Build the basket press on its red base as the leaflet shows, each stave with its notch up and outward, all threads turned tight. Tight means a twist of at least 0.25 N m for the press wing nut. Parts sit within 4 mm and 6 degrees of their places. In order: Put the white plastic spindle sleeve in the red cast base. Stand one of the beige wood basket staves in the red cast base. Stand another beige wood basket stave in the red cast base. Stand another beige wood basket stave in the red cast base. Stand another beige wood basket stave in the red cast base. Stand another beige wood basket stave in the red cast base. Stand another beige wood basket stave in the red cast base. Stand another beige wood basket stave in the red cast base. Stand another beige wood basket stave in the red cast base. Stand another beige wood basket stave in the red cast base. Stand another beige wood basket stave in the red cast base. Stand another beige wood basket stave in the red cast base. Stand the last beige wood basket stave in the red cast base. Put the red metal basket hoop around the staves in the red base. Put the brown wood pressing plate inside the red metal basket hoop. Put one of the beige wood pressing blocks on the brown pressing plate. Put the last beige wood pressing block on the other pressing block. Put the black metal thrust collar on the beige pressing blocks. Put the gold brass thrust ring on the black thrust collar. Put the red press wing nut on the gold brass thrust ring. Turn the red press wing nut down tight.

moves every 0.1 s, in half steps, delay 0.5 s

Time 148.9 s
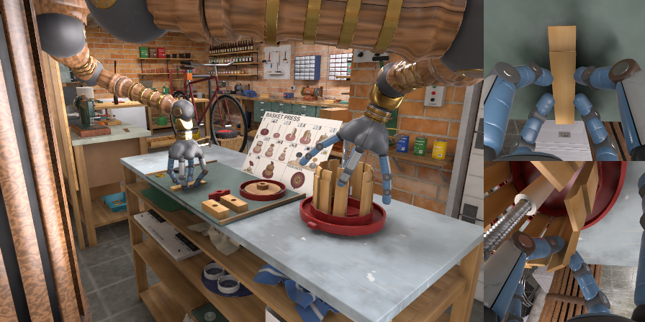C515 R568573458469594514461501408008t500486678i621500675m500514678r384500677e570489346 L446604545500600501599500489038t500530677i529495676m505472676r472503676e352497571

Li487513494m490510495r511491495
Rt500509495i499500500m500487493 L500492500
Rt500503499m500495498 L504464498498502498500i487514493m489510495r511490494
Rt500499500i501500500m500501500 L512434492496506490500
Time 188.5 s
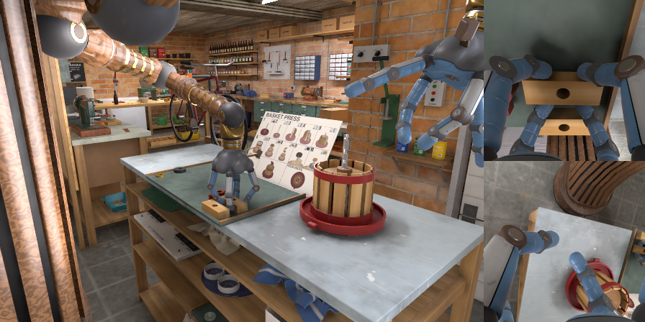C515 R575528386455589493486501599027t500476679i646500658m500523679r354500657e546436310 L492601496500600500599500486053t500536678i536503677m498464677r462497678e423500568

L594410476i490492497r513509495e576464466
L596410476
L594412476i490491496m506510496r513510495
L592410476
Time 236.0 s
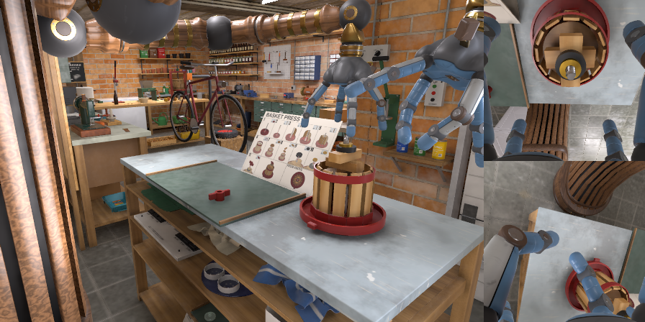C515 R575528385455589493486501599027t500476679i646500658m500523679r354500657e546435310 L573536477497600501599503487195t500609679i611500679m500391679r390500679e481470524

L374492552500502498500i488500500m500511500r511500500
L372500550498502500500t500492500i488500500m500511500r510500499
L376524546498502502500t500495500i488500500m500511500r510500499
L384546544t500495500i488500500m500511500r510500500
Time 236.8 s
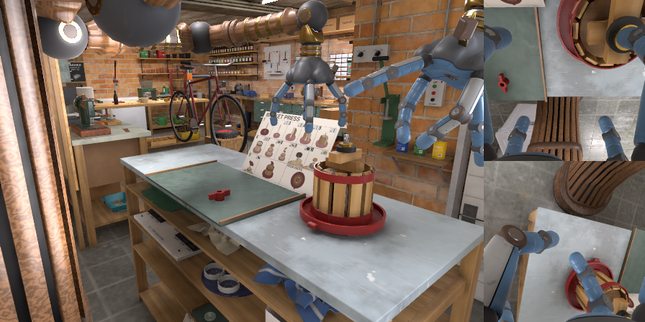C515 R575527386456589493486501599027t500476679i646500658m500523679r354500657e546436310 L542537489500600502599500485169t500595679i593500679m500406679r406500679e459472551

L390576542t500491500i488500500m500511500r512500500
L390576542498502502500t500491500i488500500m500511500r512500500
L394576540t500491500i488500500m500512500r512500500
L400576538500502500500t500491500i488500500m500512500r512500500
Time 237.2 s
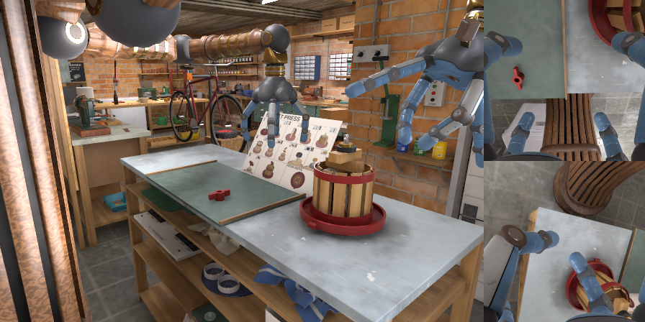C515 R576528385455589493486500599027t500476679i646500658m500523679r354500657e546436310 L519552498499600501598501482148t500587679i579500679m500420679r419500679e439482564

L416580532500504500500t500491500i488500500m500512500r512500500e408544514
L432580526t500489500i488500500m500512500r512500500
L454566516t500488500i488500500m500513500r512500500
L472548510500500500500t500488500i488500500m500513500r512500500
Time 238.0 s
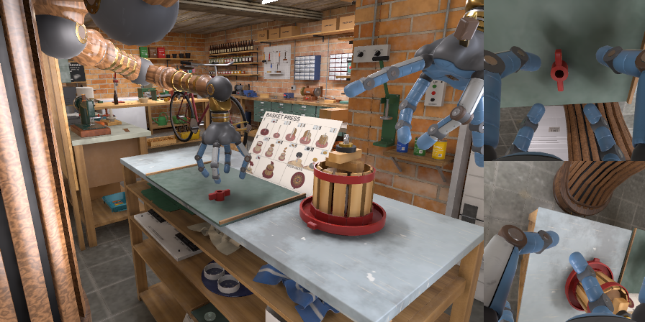C515 R575528386456589493486500599027t500476679i646500658m500523679r354500657e546436310 L481587513500600500598500479098t500564679i551500679m500447679r447500679e399499575

Lt500487500i494500500m500507500r506500500
Lt500487500r504500500
Lt500497499i493500498m500508498r506500498
L498502500t500498499i499500499m500502499r501500499
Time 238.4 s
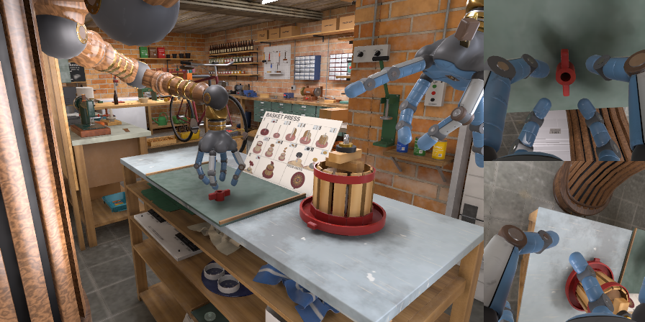C515 R576528385455589493486500599027t500476679i646500658m500523679r354500657e546436310 L479590514500600500598500479067t500548679i537500679m500462680r461500679e397500575

L498514500500498500500t500498500
L498530498500496500500i502500501
L498542498500496500500r499500501
L496546496500496500500t500499500
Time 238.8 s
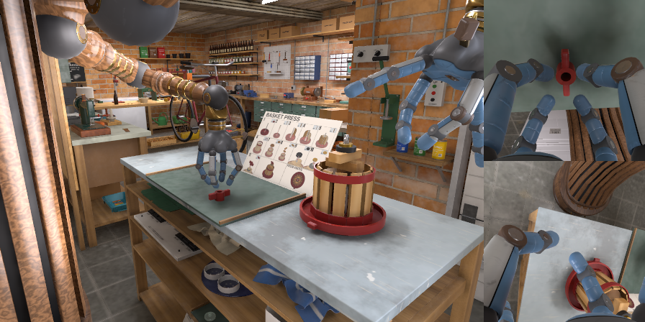C515 R575528386456589493486501599027t500476679i646500658m500523679r354500657e546436310 L479590514500600500598500479045t500533679i531500679m500469679r468500679e397500575

L496536498
L498520500500498498500t500496500i497500500m500502500r503500500
L498508500t500494500i495500500m500505500r506500500
Li495500500
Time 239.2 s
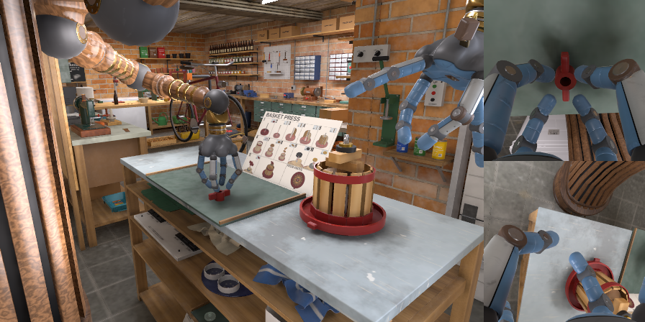C515 R575528385456589493486501599027t500476679i646500658m500523679r354500657e546436310 L480596513499600500598501481043t500532679i532500679m500469679r469500678e398504574

L496498500t500494500i494500500m500505500r506500500
Lt500494500i494500500m500505500r506500500
Lt500499500i494500500m500505500r506500500
Lt500496498i495500498m500504498r505500498
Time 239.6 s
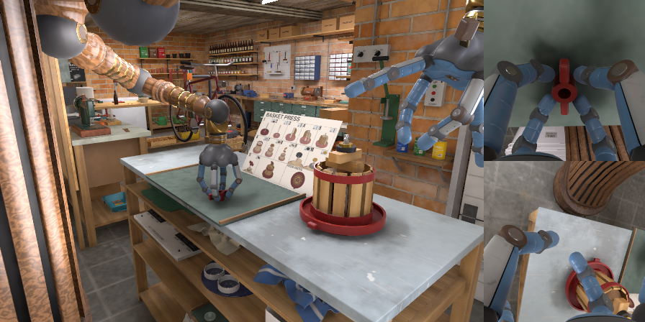C515 R575528386456589493486501599027t500476679i646500658m500523679r354500657e546436310 L480602513500600500599500483038t500528679i530500679m500470679r470500679e398507573

Lt500491495i488500493m500512494r513500493
Lt500485492i481500488m500518489r520500488
Lt500484491i479500487m500520488r522500487
L498492500t500485492i480500489m500520489r521500488
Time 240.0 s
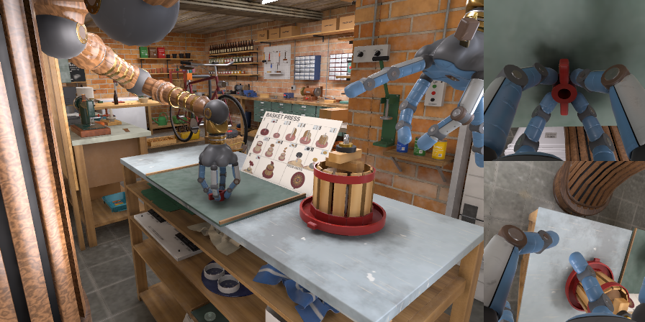C515 R575528385455589493486501599027t500476679i646500658m500523679r354500657e546436310 L480601513500600500599500483031t500525680i525500680m500475680r475500681e398507573

L502460498
L512428494e514474506
L544416482e552470500
L576416470
L598420460
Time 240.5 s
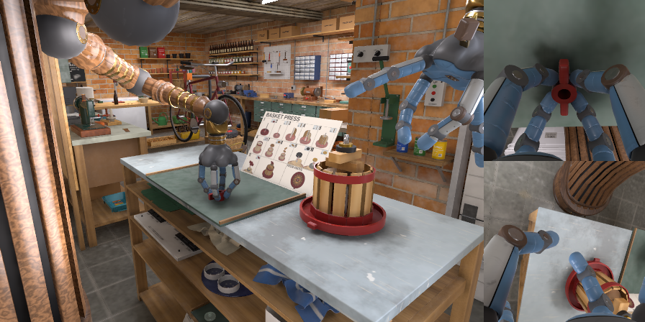C515 R575528386455589493486501599027t500476679i646500658m500523679r354500657e546436310 L480601513500600500599500483028t500523679i524500678m500476678r476500679e397507573

L604424458
L602422458
L600422458
L600422458
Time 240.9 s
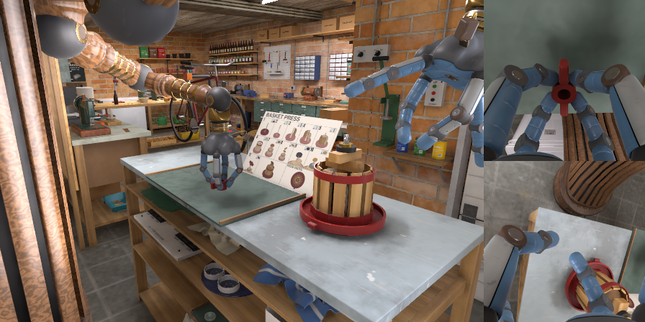C515 R575528386456589493486501599027t500476679i646500658m500523679r354500657e546436310 L486587510500600500599500483028t500523679i524500678m500476678r476500679e408500573

L600422460
L600422460e594464446
L600424460e588466442
L600424458
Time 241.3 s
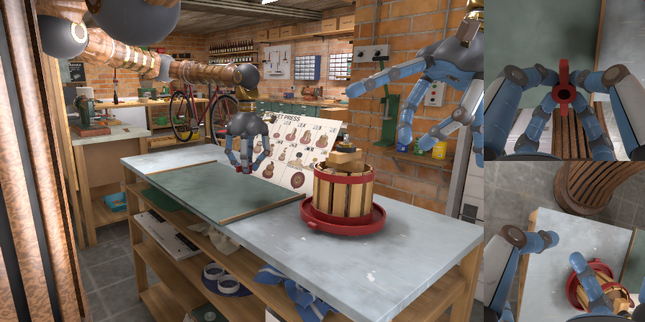C515 R576528386455589493486501599027t500476679i646500658m500523679r354500657e546436310 L513568500499600500599501483028t500523679i524500678m500476678r476500679e432492566

L600422458
L600426458
L598432460
L592456464
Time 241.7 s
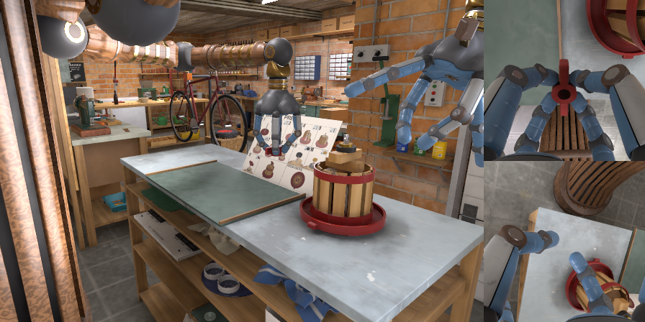C515 R575528385456589493486501599027t500476679i646500658m500523679r354500657e546436310 L533553492499600500599501483028t500523679i524500678m500476678r476500679e453483555

L582482468
L562500476
L540506484
L518506494
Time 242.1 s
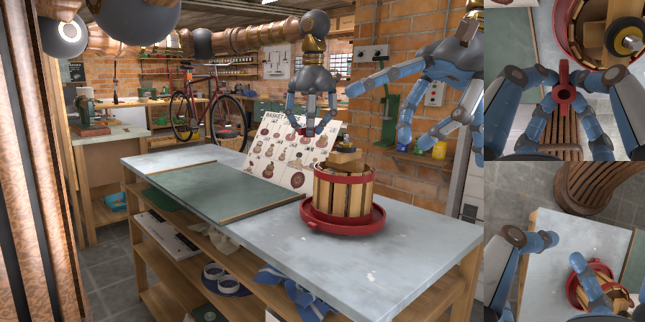C515 R576528385456589493486501599027t500476679i646500658m500523679r354500657e546435310 L556537483499600500599501483028t500523679i524500678m500476678r476500679e471473538

hold
hold
L494496502500498498500
hold
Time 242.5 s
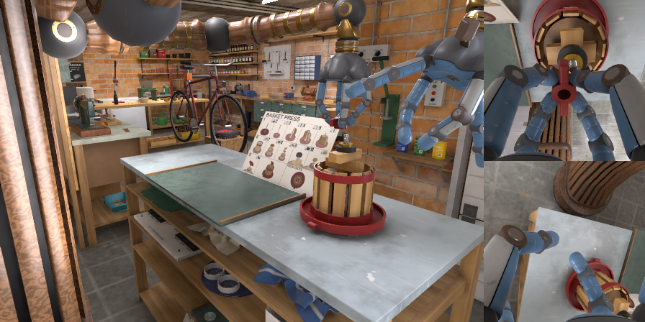C515 R576528385455589493486501599027t500476679i646500658m500523679r354500657e546435310 L574534475499600500599501483028t500523679i524500678m500476678r476500679e481471524

hold
L498502500
L498506502
L498510502498500498500
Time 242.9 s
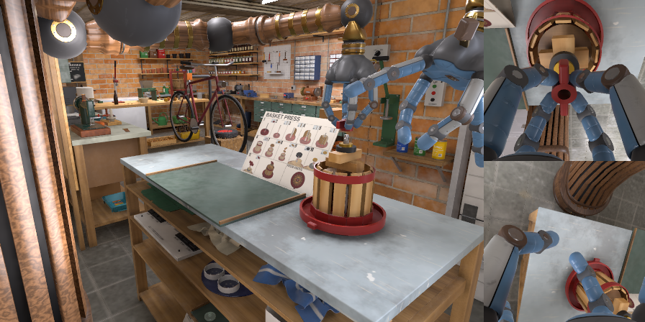C515 R575528386456589493486501599027t500476679i646500658m500523679r354500657e546435310 L575535475500600500599500483028t500523679i524500678m500476678r476500679e481471523

L498512502
L496514502
L496514500
L496512498
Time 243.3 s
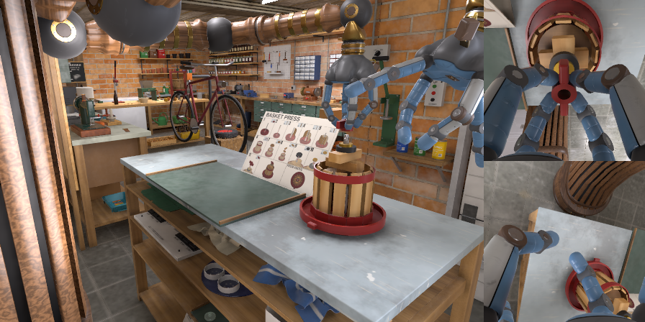C515 R576528385455589493486500599027t500476679i646500658m500523679r354500657e546435310 L575535475500600500599500484028t500523679i524500678m500476678r476500679e481472523

L496508500500504498500i481501490m499519490r521501488
L496502500500524498500
L496502500500546500500
L498502500500568500500
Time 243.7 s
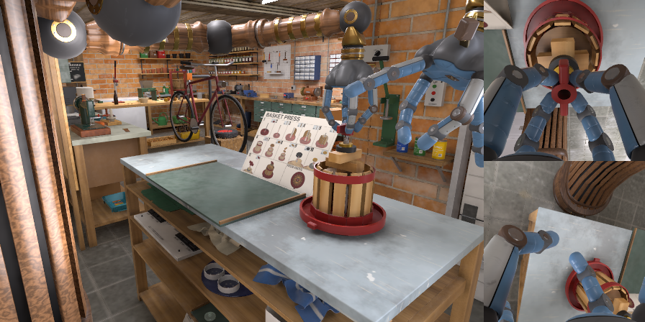C515 R575528386456589493486501599027t500476679i646500658m500523679r354500657e546435310 L575539476501600499599499484028t500523679i524500678m500476678r476500679e481474524

L496502500500584500500
L496502500500592500500e504512490
L496502500500594500500
L496502500500594500500
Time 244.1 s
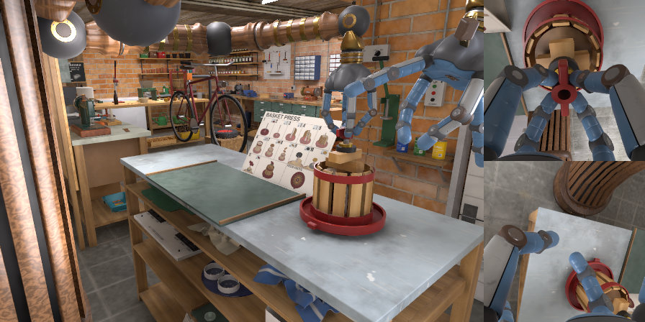C515 R575528385456589493486501599027t500476679i646500658m500523679r354500657e546435310 L575540476501600499596499471028t500523679i524499678m500476678r476500679e481474524

L496502500500594498500t500486493i481503490m502519490r522499488
L496502500500590498500
L496502500500580500500
L496502500500564500500t500490495i487502493m501514493r516499492
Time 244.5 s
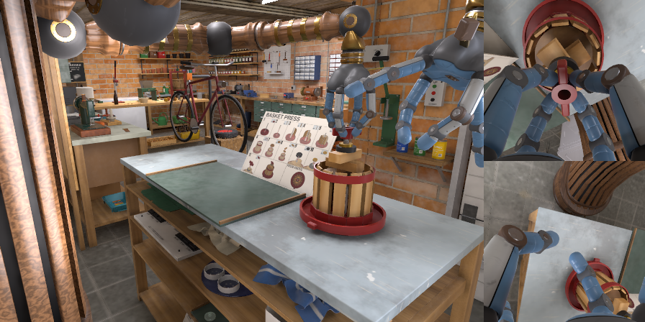C515 R575528385456589493486500599027t500476679i646500658m500523679r354500657e546435310 L575541476500600499553499415028t500523679i524499678m499476678r476501679e481475524

L496500500500534500500t500497499i496500498m500504498r505500498
L496496502502510498500t500501500i501500500m500499500r499500500
L496496500t500501500i501500500m500499500r499500500
L496494500t500502500i502500500m500498500r498500500
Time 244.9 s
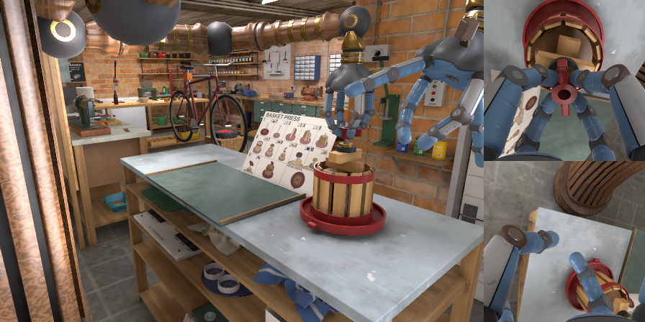C515 R575528385456589493486501599027t500476679i646500658m500523679r354500657e546435310 L575541475500600499495499400028t500523679i524500678m500476678r476500679e481474523

L496494498t500502499m500498499r498500499
L494496496t500506499i506500499m500494499r494500499
L494498492t500511499i511500500m500488500r489500499
L494498492t500516500i516500500m500484501r484500500
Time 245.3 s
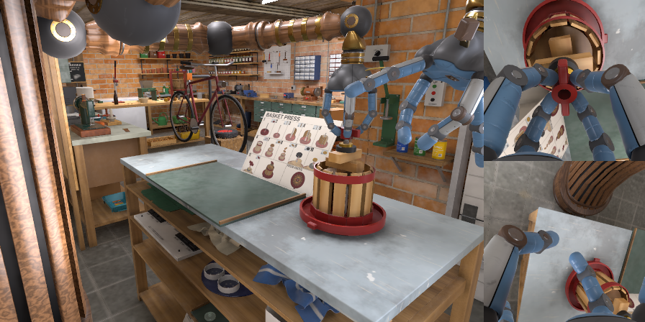C515 R576528385455589493486501599027t500476679i646500658m500523679r354500657e546435310 L575540475500600500473500404032t500525679i526499679m499474679r474501680e481474524

L494498492t500517500i519500501m500481501r482499500
L494498490t500518501i520500501m500481501r481499501
L492498488t500518500i520501500m500481500r481499500
L492498486t500518500i519501500m500481500r481500500
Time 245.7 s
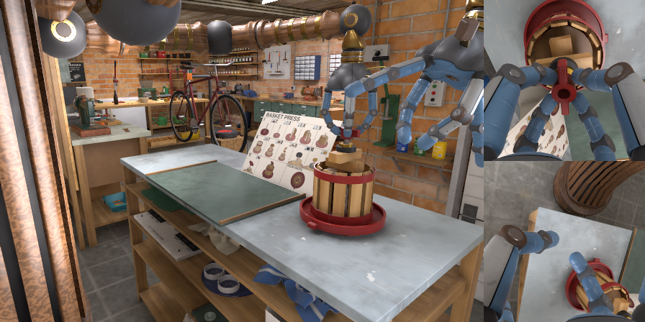C515 R575528386456589493486501599027t500476679i646500658m500523679r354500657e546435310 L575540475500600500474500404039t500529679i528499678m499470678r471501679e481473523

L492498484t500514500i515500500m501486500r485500500
L492498482i509500500
L492498484
L492498488
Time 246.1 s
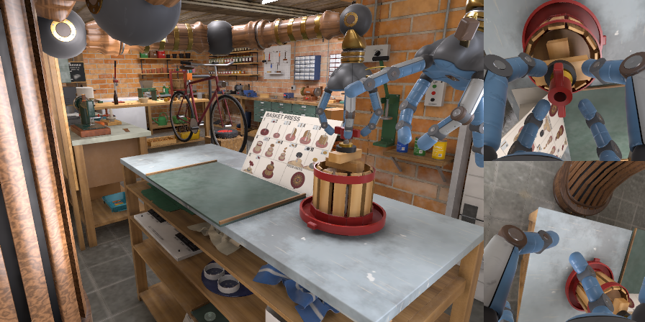C515 R575528385456589493486501599027t500476679i646500658m500523679r354500657e546435310 L574540473500600500473500404081t500550679i550499679m499449679r451500679e482473523

Lm500499500
hold
hold
L508498494
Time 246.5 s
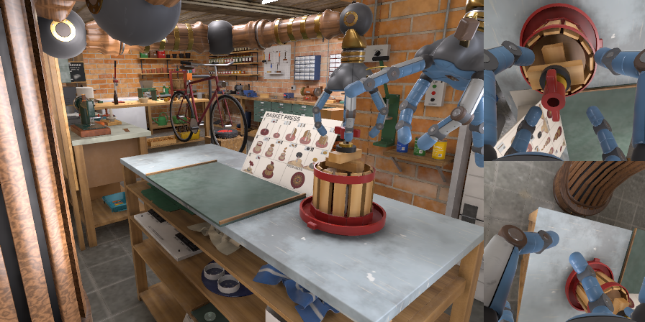C515 R575528385456589493486501599027t500476679i646500658m500523679r354500657e546435310 L573540469500600500473500404113t500567679i566500679m500434679r434500679e482473522

L522496484500498500500
L528496466500494500500
L526498448500494500500
L508500440500494498500
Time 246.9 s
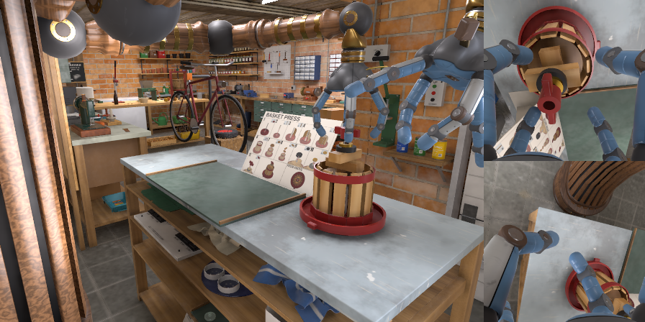C515 R575528386456589493486501599027t500476679i646500658m500523679r354500657e546435310 L573540468500600500474500404114t500567679i567500679m500433679r433500679e482473522

L486500442500494498500
L464498456500494498500
L448498470500494498500
L440498492500494500500m499503500
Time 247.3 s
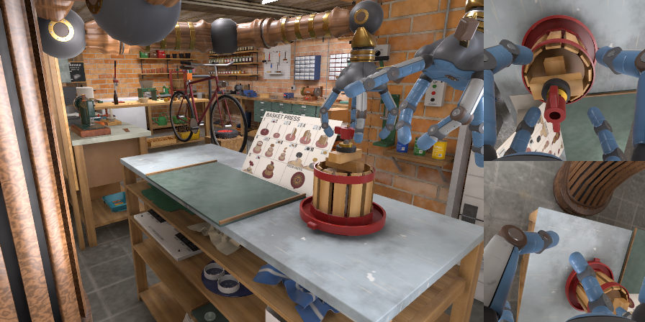C515 R576528385456589493486501599027t500476679i646500658m500523679r354500657e546435310 L579540461499600500477499403115t500567679i567500679m500433679r433500679e487473512

L442498516500494502500m497503500e480512542
L454500538498492502500m495501500e478514544
L470502552498492502500m495500500e478512540
L494502560498492502500
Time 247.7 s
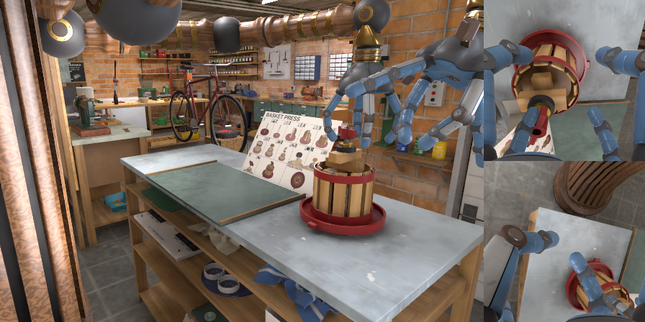C515 R576528385455589493486501599027t500476679i646500658m500523679r354500657e546435310 L573540451501600500481500402117t500567679i567500679m503431679r433500679e487473512

L518500558498494502500m498497500
L540500546500494502500
L554500526500494500500m500496500
L558500502500494498500m501497500
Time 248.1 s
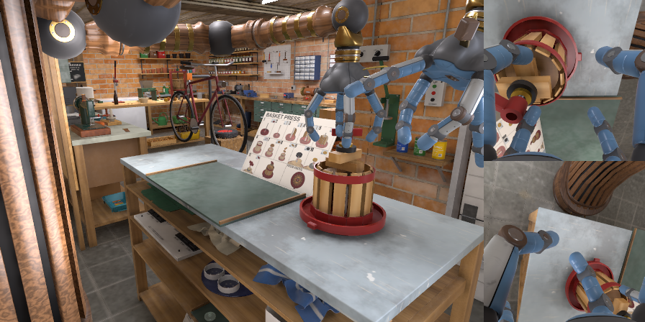C515 R575528385456589493486500599027t500476679i646500658m500523679r354500657e546435310 L564540459501600500486500401112t500567679i567500679m499436679r433500679e482474523

L556498480502494498500m503497500
L544498460502494498500
L526498446502494498500m505499500
L500498440500494498500m504501500
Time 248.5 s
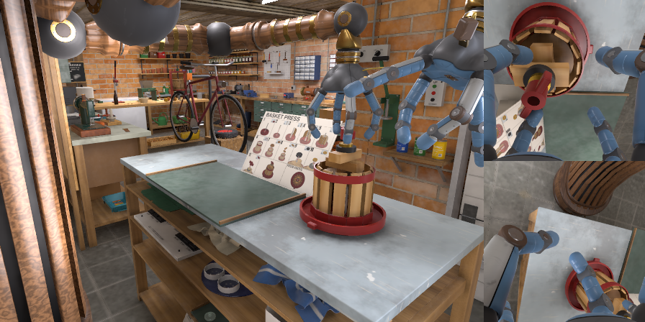C515 R575528386456589493486501599027t500476679i646500658m500523679r354500657e546436310 L572541467499600499491499400113t500567679i567500679m497434679r433500679e483474521

L478498442500494496500m503503500
L458498458500494496500m502504500
L444498478500494500500m500505500
L440498502500494500500m498505500
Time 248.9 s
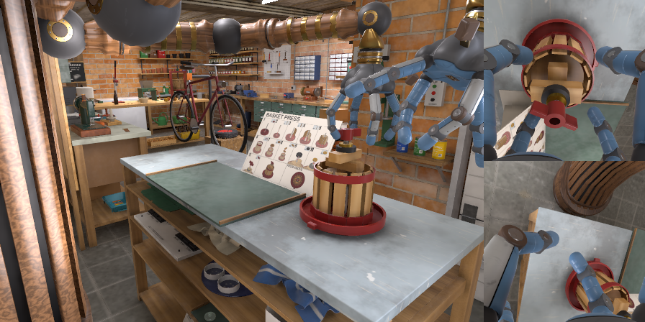C515 R576528385455589493486501599027t500476679i646500658m500523679r354500657e546435310 L583541458499600500497500400119t500567679i567500679m499428679r433500679e489474507

L444500522498494500500m496503500
L458500544498492502500m496501500
L476502558498492502500m495499500
L504502562498492502500m495497500
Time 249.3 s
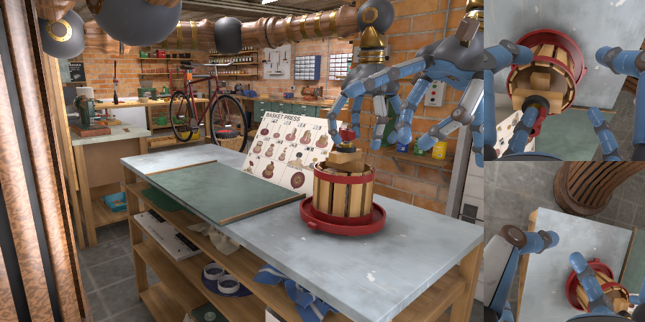C515 R575528385455589493486500599027t500476679i646500658m500523679r354500657e546435310 L576541450500600500500500400116t500567679i567500679m506432679r433500679e488473510

L526500556498494502500
L544500540500494502500m499496500
L556500520500494500500m500496500
L560498494500494498500m502496500
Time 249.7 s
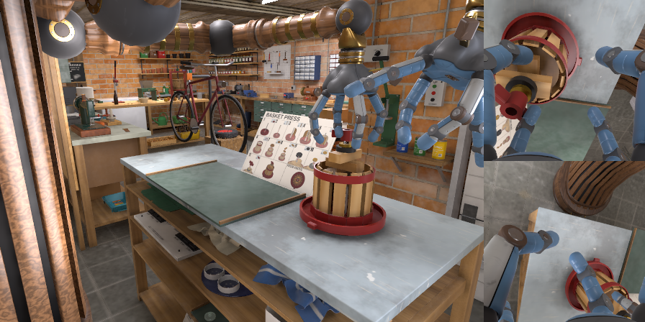C515 R575528385456589493486500599027t500476679i646500658m500523679r354500657e546435310 L567541458501600500505500400111t500567679i567500679m501437679r433500679e483474521

L554498474502494498500
L536498456502494498500m504498500
L518498444502494498500m504500501
L492498442502496496500m504502501
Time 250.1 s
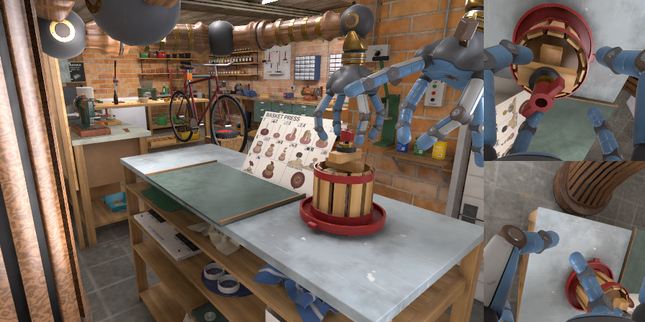C515 R575528386456589493486501599027t500476679i646500658m500523679r354500657e546436310 L576542467499600499510499401113t500567679i567500679m496434678r433500679e485474518

Re506506504 L470498446500496496500m503504500e504512490
L452498464500494498500m501506500
L442500484500494500500m499506500
L442500510498492500500m497504500
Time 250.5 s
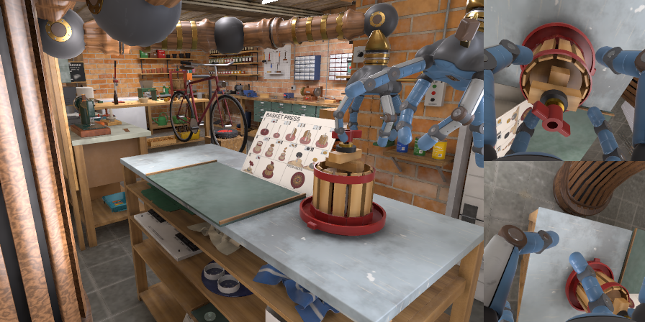C515 R576528385455589493486501599027t500476679i646500658m500523679r354500657e546435310 L586542459499600500515500401119t500567679i567500679m499428679r433500679e491473503

L446500532498492502500m496502500
L464500552498492502500m495500500
L486500560498492502500m495498500
L512500560498494502500m496496500
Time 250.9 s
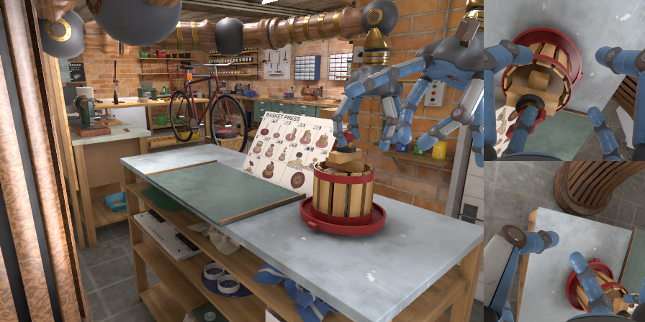C515 R576528385455589493486500599027t500476679i646500658m500523679r354500657e546435310 L578542451500600501519501402114t500567679i567500679m505434679r433500679e489474508

L532500552498494500500m498495500
L550500534500494500500
L558498512502494500500m501496500
L556498486502494498500m503496500
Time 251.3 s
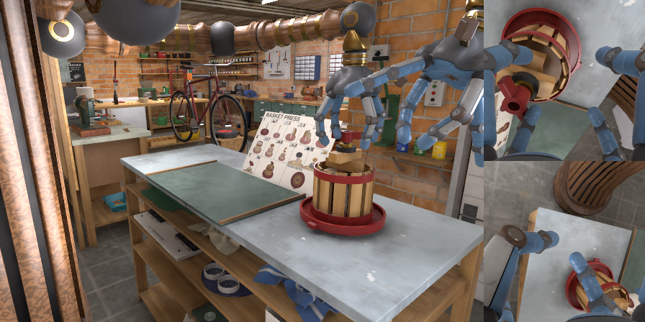C515 R575528386456589493486500599027t500476679i646500658m500523679r354500657e546435310 L570542460500600500524500403110t500567679i567500679m500437679r433500679e484475519

L550498468500494498500m504498500
L532498452500494498500
L510498442502494496500m504502500
L484498444502494496500m503504500
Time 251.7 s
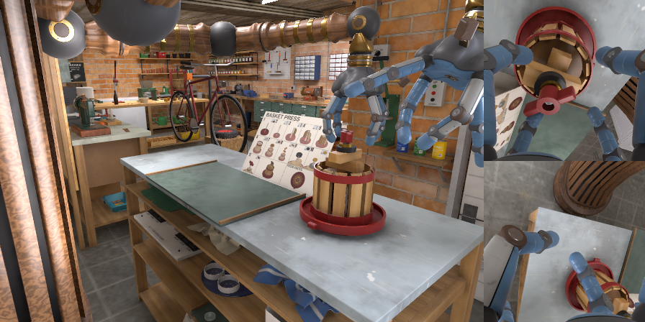C515 R576528386456589493486501599027t500476679i646500658m500523679r354500657e546435310 L583543468499600500530500405116t500567679i567500679m496432679r433500679e487475513

L462498452500494498500m501505500
L446498472m499506500
L438500492500494500500
L442500518498492500500m496502500
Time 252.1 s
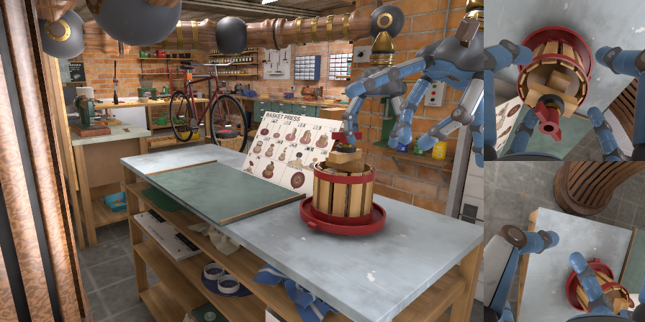C515 R576528385455589493486501599027t500476679i646500658m500523679r354500657e546435310 L589543457499600500535500406119t500567679i567500679m501428679r433500679e492474499

L452500540498492502500m495500500
L472500556498492502500m495498500
L494502562498492502500e486514526
L520502558498494502500m498496501
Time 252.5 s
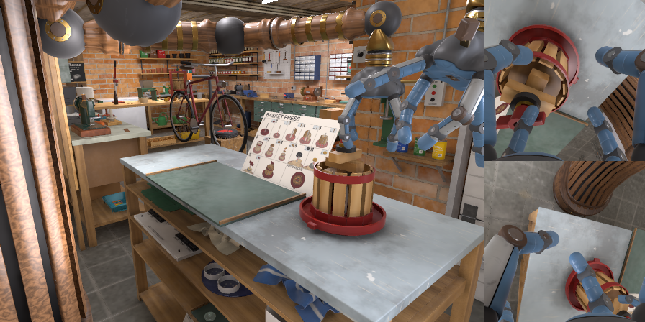C515 R575528385455589493486500599027t500476679i646500658m500523679r354500657e546435310 L580543452501600501537501407113t500567679i567500679m504435679r433500679e489474507

L538500550500494500500m500495501
L538500530m501495501
L528498516500496500500m503496500
L504498512m504498500
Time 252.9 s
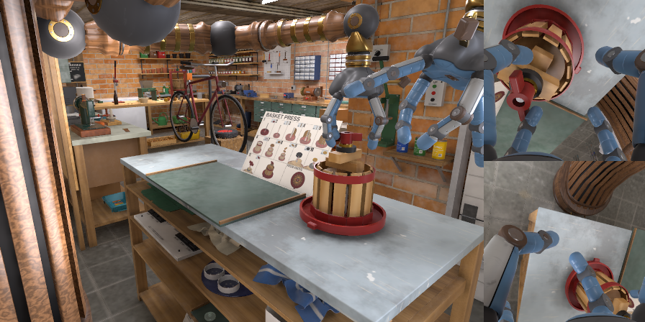C515 R575528386456589493486500599027t500476679i646500658m500523679r354500657e546435310 L574543462500600500543500410111t500567679i567500679m498436678r433500679e484476518

L482498518502500498500m504499500
L470498522m503501500
L468498522t500497500i497500500m501503500r503500500
L472500520t500491500i492500500m500508500r508500500
